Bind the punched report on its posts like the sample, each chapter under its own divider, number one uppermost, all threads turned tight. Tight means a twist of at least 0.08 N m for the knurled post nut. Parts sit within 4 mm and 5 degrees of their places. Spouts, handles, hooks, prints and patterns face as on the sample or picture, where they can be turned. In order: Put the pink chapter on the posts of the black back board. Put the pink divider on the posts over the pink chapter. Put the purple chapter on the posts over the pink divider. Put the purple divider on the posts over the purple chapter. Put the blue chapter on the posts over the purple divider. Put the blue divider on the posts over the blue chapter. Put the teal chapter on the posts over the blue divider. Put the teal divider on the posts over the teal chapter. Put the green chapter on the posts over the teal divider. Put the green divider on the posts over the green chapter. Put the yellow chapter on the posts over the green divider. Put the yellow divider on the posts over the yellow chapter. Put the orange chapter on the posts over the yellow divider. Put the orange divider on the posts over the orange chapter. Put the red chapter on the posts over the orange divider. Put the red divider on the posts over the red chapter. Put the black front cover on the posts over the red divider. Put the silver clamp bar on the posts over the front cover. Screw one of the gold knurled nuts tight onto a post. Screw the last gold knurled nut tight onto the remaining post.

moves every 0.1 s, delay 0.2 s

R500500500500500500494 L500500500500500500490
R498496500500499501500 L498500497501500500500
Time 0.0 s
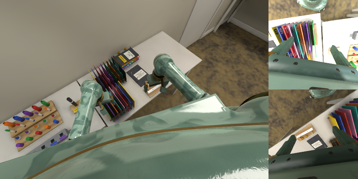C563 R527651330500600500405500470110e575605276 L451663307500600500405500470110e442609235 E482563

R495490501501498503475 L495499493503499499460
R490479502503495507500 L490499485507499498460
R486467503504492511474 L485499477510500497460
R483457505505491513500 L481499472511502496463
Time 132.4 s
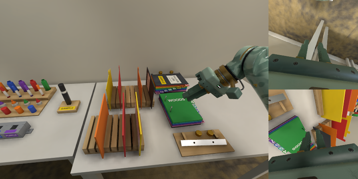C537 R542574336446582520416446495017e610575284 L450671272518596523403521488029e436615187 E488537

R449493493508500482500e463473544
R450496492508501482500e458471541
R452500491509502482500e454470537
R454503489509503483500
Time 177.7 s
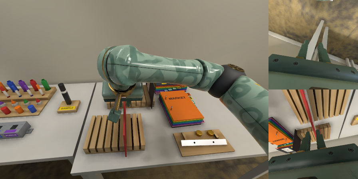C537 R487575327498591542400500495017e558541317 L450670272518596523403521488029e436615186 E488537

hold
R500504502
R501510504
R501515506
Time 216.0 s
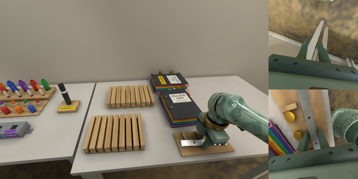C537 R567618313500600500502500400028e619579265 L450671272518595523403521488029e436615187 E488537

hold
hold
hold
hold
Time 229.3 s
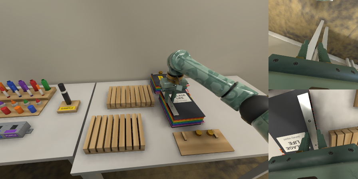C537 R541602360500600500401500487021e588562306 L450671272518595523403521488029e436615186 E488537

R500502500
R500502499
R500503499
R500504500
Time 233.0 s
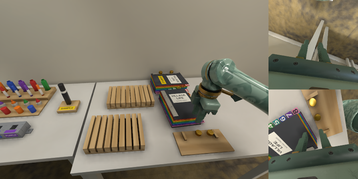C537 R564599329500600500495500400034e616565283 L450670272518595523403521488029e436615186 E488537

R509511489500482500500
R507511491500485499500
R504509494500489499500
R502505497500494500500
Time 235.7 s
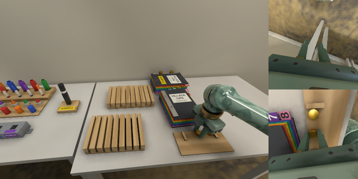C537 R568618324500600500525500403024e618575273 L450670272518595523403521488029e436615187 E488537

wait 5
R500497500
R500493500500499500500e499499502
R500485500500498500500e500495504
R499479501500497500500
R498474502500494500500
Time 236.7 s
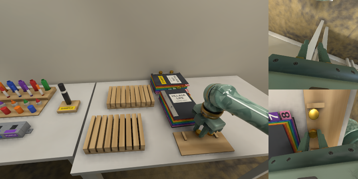C537 R568616324500600500526500403024e618574273 L450670272518595523403521488029e436615186 E488537

R497474504500489500500
R496477507500485500500
R494481509500482500500
R493485511500481500500
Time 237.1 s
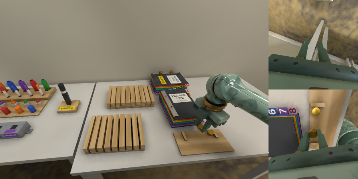C537 R567606325500600500537500407024e618569278 L450670272518595523403521488029e436615186 E488537

R492487513500481500500
R490489514500481500500e490494516
R490490515500481500500e491490516
R490491515500481500500e491490515
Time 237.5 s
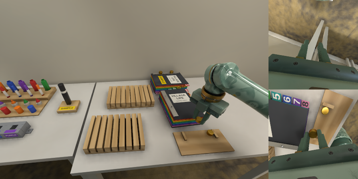C537 R564600330500600500561500421024e614567284 L450670272518596523403521488029e436615186 E488537

R490493516500481500500e490494515
R489494516501480500500e488495515
R489495516501480500500e488496514
R489495517500481501500e488495513
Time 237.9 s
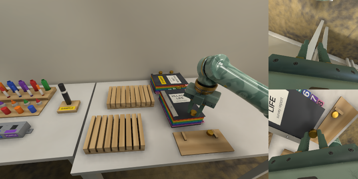C537 R560597337501600500580499441024e609564291 L450670272518596523403521488029e436615187 E488537

R489496517500481501500e487497513
R489497517501481500500e487496513
R489498516501481500500e486498512
R489498517500481500500e484499512
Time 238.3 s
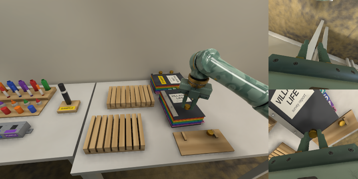C537 R555595344500600500594500466024e604562296 L450670272518596523403521488029e436615186 E488537

R489498517500481500500e484499512
R489499517501481500500e484500511
R489499517501481500500
R490500516500481500500e483501510
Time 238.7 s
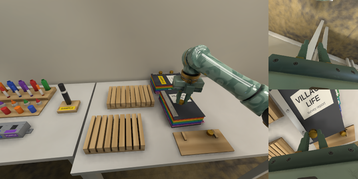C537 R551594351500600500600500493024e597561302 L450670272518596523403521488029e436615186 E488537

R489501516500480500500e483500510
R489502517501481500500
R489503516501482500500
R490505515500484500500e483501507
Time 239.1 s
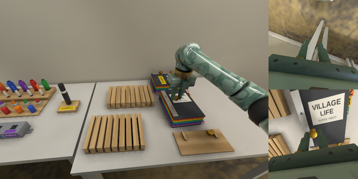C537 R546595358500600500598500521024e590562306 L450670272518596523403521488029e436615186 E488537

R491506514500488500500e485500506
R493505510501493500500
R496503506501496500500
R498501502
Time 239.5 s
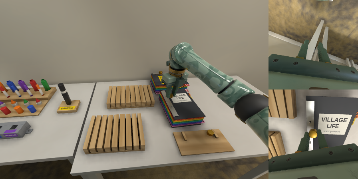C537 R542597365500600500592500540024e583563308 L450670272518596523403521488029e436615186 E488537

hold
hold
hold
hold
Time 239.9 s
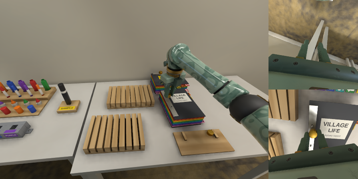C537 R542598366500600500591500542024e582563309 L450670272518595523403521488029e436615186 E488537

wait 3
R499499502
R498499505
R497499507
R496500507
R497501505
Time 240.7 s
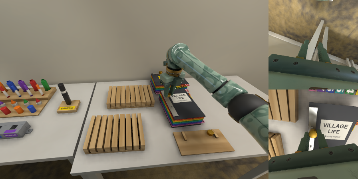C537 R541598367500600500591500542024e580563310 L450670272518595523403521488029e436615186 E488537

R499501504
R499502502
R500504500
R500505499
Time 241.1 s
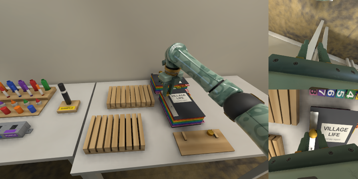C537 R540598369500600500591500542024e578563310 L450670272518595523403521488029e436615186 E488537

R500503500
R500502500
R500502500500503500500
R500501500500516500500
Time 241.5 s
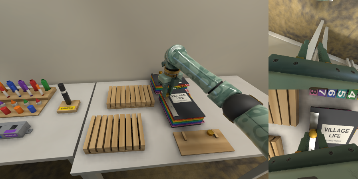C537 R540600369500600500591500542024e578564310 L450670272518595523403521488029e436615186 E488537

R500499499500531500500
R501499500500543500500
R501499500500551500500
R501499500500555500500
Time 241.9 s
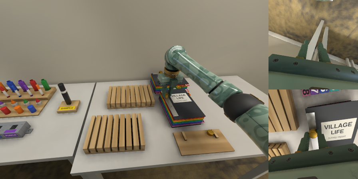C537 R540601369500600500600500505024e579562310 L450670272518595523403521488029e436615186 E488537

R501499500500555500500
R501499500500555500500
R501499499500556499500
R502499499500556499500
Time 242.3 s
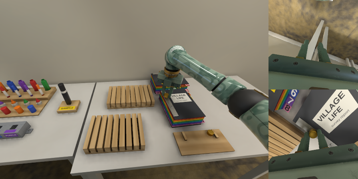C537 R540601369500600500574500433024e581559311 L450670272518595523403521488029e436615186 E488537

R502499499500555500500
R502499499500555500500
R502499499500556499500
R502499498499556499500
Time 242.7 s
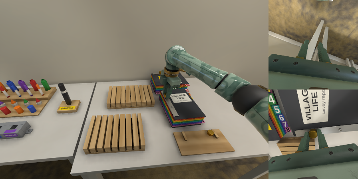C537 R540601369500600500504500400024e582555311 L450670272518595523403521488029e437615186 E488537

R502499498499556500500
R502499498499555500500
R501499498499555500500
R501499498499555499500
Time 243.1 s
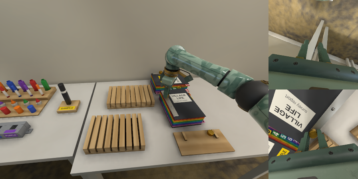C537 R540601370500600500431500427024e583552311 L450670272518596523403521488029e436615186 E488537

R501499498500556499500
R501499498500556500500
R501499498500555500500
R501499497499555500500
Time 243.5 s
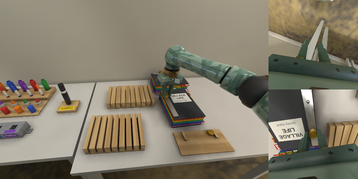C537 R540601370500600500400500498024e584548311 L450670272518596523403521488029e436615186 E488537

R500499498499556500500
R500499498499555500500
R500499498500554500500
R500499498500549500500
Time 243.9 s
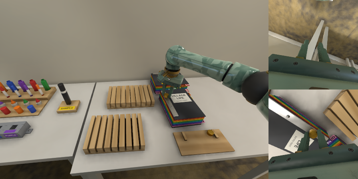C537 R540601370500600500429500570024e584545311 L450670272518596523403521488029e436615186 E488537

R500499498500540500500
R500499498500524500500
hold
hold
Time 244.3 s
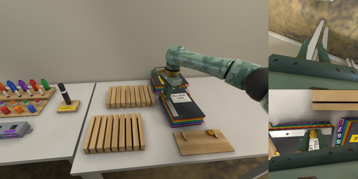C537 R540601369500600501477499597024e584542311 L450670272518596523403521488029e436615186 E488537

hold
R499499498499484500510
R500499499499467500508
R500499499500454500500
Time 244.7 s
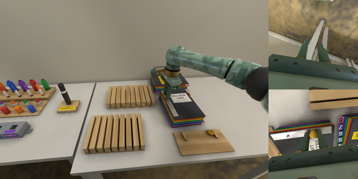C537 R540601369500600500472500596033e584542311 L450670272518596523403521488029e436615186 E488537

R500499500500448500500
R500500500500445500500
R500499500500444500500
R500500499500444500500
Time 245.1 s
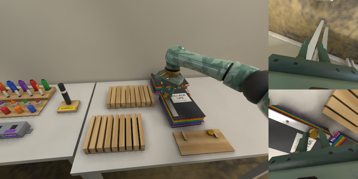C537 R540601370500600500416500554032e584546311 L450670272518595523403521488029e436615186 E488537

R500499499500444500500
R500500499500444500500
R500500500500444500500
R500500500500444500500
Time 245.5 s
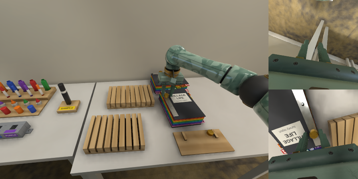C537 R540601369500600500403500477032e583549311 L450670272518595523403521488029e436615186 E488537

R500499500500444500500
R500499500500444500500
R500500499500444500500
R500500500500444500500
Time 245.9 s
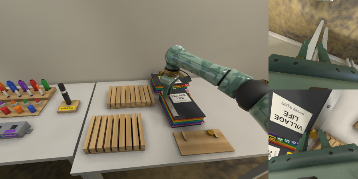C537 R540601369500600500458500409032e582553311 L450670272518595523403521488029e436615186 E488537

R500500500500444500500
R500499500500444500500
R500499499500444500500
R500499499500444500500
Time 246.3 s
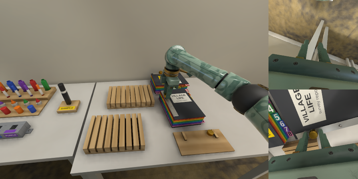C537 R540601369500600500527499404032e581556311 L450670272518595523403521488029e436615186 E488537

R500500500500444500500
R500500500500445501500
R500500500500445501500
R500500499501444500500
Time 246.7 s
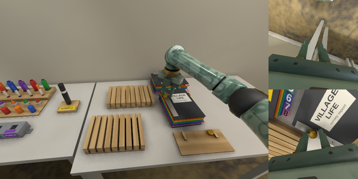C537 R540601370500600500588500452032e580560310 L450670272518595523403521488029e436615186 E488537

R500499499501444500500
R500499500500444500500
R500500500500445500500
R500501500500451500500e493510498
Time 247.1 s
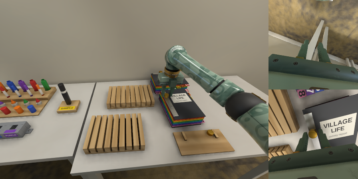C537 R540600370500600500595500530032e579563310 L450670272518595523403521488029e436615186 E488537

R500499500500462500488
R500499499500491500500
R501499500500522499500
R501499499500543500500
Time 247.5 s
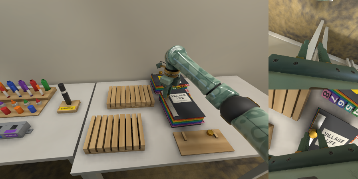C537 R540601370500600500570500571024e577566310 L450671272518595523403521488029e436615186 E488537

R501499499500552500494
R501499500500556500500
R501499500500557499500
R501499500500557499500
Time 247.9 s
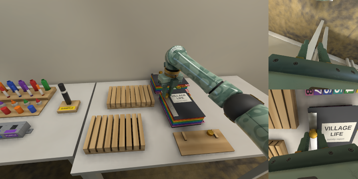C537 R540601370500600500599500511024e579563310 L450671272518595523403521488029e436615186 E488537

R501499500500556499500
R501500499500556500500
R501500499500557500500
R501500499500557499500
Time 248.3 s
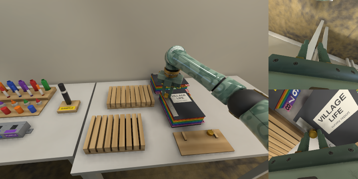C537 R540601370500600500577500436024e581559310 L450671272518595523403521488029e436615186 E488537

R501500499500556499500e501495501
R501500499499556500500
R501500499499556500500
R501500499500557500500
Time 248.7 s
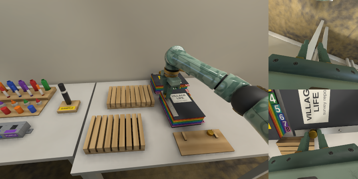C537 R540601370500600500507500400024e582556311 L450671272518595523403521488029e436615186 E488537

R501500499500556499500
R501500499499556500500
R501500498499556500500
R501500498500556500500
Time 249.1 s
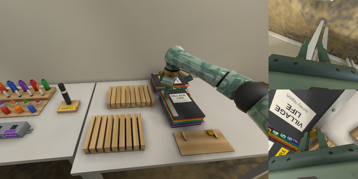C537 R540601370500600500433500426024e583553311 L450671272518595523403521488029e436615186 E488537

R501500498500556500500
R501500498499556500500
R501500498499556500500
R500500498499556500500
